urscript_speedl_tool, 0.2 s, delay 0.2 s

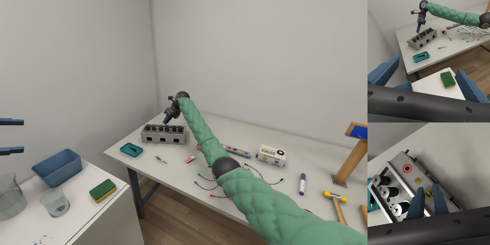R -114 543 935, -52 84 15, 58 22 78, 17. L -532 307 434, 69 39 61, 51 33 -79, 110. Camera 636, 0 51 86, 100 -1 0

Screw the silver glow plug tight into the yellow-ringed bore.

speedl(in_tool([-0.011, 0.002, 0.014, 0.45, -0.03, -0.53]), a=5) # right
rq_move(216) # right
speedl(in_tool([0.000, 0.000, 0.000, 0.00, 0.00, 0.00]), a=5) # left
rq_move(0) # left
